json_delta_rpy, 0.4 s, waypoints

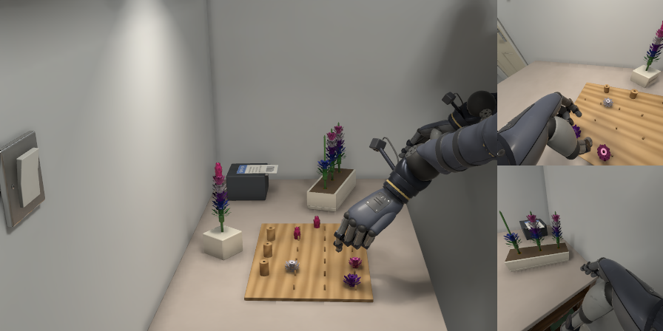R 335 -147 104, 34 37 -86, 78 -63 3, 96, tips 15 -12 123, 21 106 124, 4 106 125, -13 107 122, -28 104 102. L 396 401 90, 36 -23 -90, -52 -85 1, 27, tips 15 -17 124, 15 -76 125, 6 -43 74, -10 -40 66, -22 -39 59. Camera 115 1601 652, 36 -88 -30, -93 -37 -5

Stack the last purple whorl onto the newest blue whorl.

{"right": {"position": {"x": 0.0, "y": -0.2, "z": 0.0}, "rotation": {"roll": 0.0, "pitch": 0.0, "yaw": -0.1}, "thumb": {"thumb_x": 0.0, "thumb_y": 0.1, "thumb_z": 0.0}, "index": {"index_x": 0.0, "index_y": -0.1, "index_z": 0.0}}, "left": {"position": {"x": -13.3, "y": 32.3, "z": -36.0}, "rotation": {"roll": 0.2, "pitch": -0.1, "yaw": 5.3}, "thumb": {"thumb_x": 0.1, "thumb_y": 0.2, "thumb_z": 0.0}, "index": {"index_x": 0.0, "index_y": 0.3, "index_z": 0.0}, "middle": {"middle_x": 0.0, "middle_y": 0.0, "middle_z": 0.1}, "ring": {"ring_x": 0.0, "ring_y": 0.0, "ring_z": 0.1}, "little": {"little_x": 0.2, "little_y": -0.3, "little_z": 0.0}}}
